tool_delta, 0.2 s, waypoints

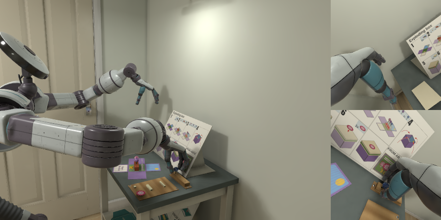R 69 549 1148, 9 99 -6, 88 -5 48, 33, tips 21 32 153, 34 85 155, 9 85 154. L -121 302 1681, 0 100 0, -93 0 -36, 119, tips 22 14 152, 30 -130 154, 6 -130 154. Base. Camera 1400, 0 21 98, 100 -2 0

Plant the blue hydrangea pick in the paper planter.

R500500500500500501487t501507500i500493500m500495500 L500501500500500500500 B500500500
